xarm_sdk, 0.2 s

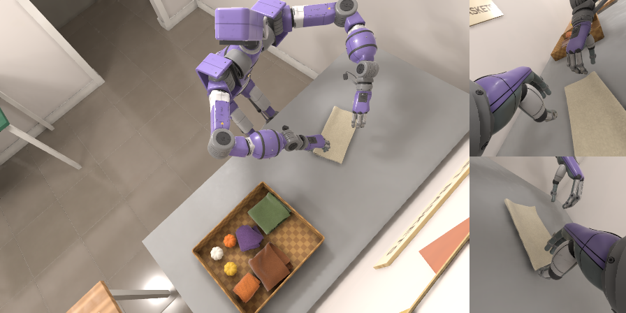R 513 -123 61, 9 11 -99, 62 77 14, 41, tips 15 19 124, 21 75 125, 4 75 125, -13 76 122. L 599 47 133, 16 -23 -96, -38 88 -28, 38, tips 15 -21 124, 21 -73 126, 4 -73 125, -12 -74 122. Base. Camera 775 -685 1311, -40 22 -89, 77 61 -19
right.set_servo_cartesian([512.8, -123.5, 61.3, 172.1, 0.1, 140.9])
right.set_gripper_position(366)
right.move_thumb(14.7, 18.8, 123.9)
right.move_index(21.2, 75.2, 125.2)
right.move_middle(4.0, 75.2, 125.2)
right.move_ring(-13.0, 76.0, 121.9)
left.set_servo_cartesian([598.6, 47.2, 132.6, -163.9, 3.0, -155.8])
left.set_gripper_position(333)
left.move_thumb(15.3, -20.7, 124.4)
left.move_index(21.2, -73.4, 125.7)
left.move_middle(4.1, -73.3, 125.4)
left.move_ring(-12.5, -73.7, 121.8)
base.move(0.0, 0.0, 0.0)

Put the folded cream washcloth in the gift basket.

right.set_servo_cartesian([511.8, -123.9, 42.3, 172.1, 0.1, 140.9])
right.set_gripper_position(364)
right.move_thumb(14.9, 19.3, 124.0)
right.move_middle(4.1, 74.6, 125.1)
right.move_ring(-13.0, 76.2, 121.9)
left.set_servo_cartesian([598.9, 47.2, 132.6, -163.9, 3.1, -155.7])
left.move_thumb(15.5, -20.8, 124.4)
left.move_index(21.2, -73.3, 125.7)
left.move_ring(-12.5, -73.6, 121.8)
